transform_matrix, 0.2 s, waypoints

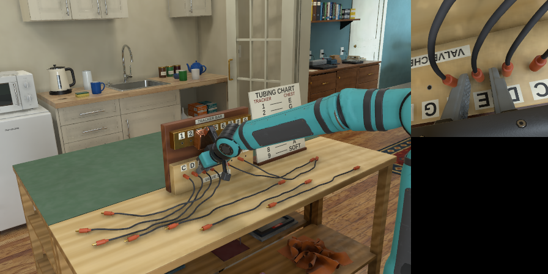R 467 -541 74, 34 -66 -67, 89 46 -1, 26. Base. Camera 610 638 568, -13 -95 -30, -99 14 -4
matrix: -0.315 0.885 0.342 0.467 0.588 0.465 -0.662 -0.541 -0.745 -0.007 -0.667 0.074; gripper: 0.026
base: 0.000 0.000 0.000

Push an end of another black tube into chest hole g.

matrix: -0.314 0.885 0.343 0.466 0.587 0.465 -0.663 -0.540 -0.747 -0.007 -0.665 0.075
